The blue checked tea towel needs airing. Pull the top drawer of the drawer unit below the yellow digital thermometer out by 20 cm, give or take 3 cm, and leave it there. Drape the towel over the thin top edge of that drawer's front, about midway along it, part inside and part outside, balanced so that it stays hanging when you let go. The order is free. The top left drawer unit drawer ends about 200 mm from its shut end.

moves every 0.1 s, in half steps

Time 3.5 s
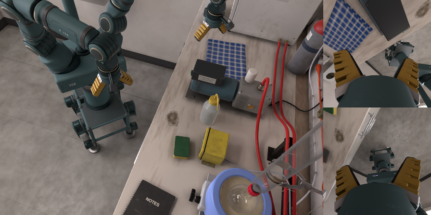C556 R461673385500600500410500456087e388619428 L558671460500600500410500456087e490617509

hold
R500512500500502496500
R500528500501506490495
R501546497503510482500
R501558497503512475492
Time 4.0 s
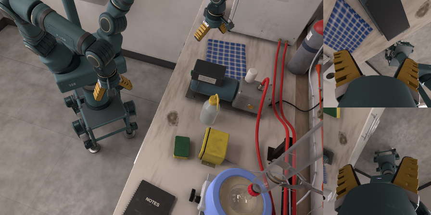C556 R461680385510599501408510461080e385618428 L558671460500600500410500456087e490617509

R501568497502514473500
R502574499502516470495
R501576497503518467500
R501576497503518467496
R501578497502516470500
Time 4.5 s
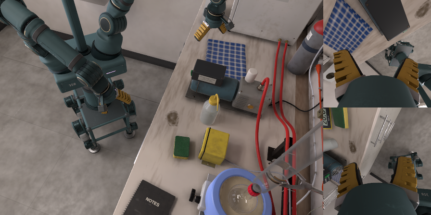C556 R461701384538592499410537476072e378619424 L558671460500600500410500456087e490617509

R502578496502516470496
R502576496503516467500
R501578497503516467495
R501578497501516468500
R501578497502516470496
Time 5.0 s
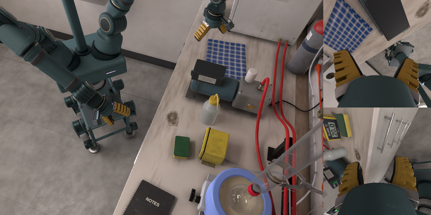C556 R462723383562578492422562490063e373627412 L558671460500600500410500456087e490617509

R501578497504516469500
R502580496503518467495
R501576494501518468500
R501578497503516467495
R503576498503516467500e453648435
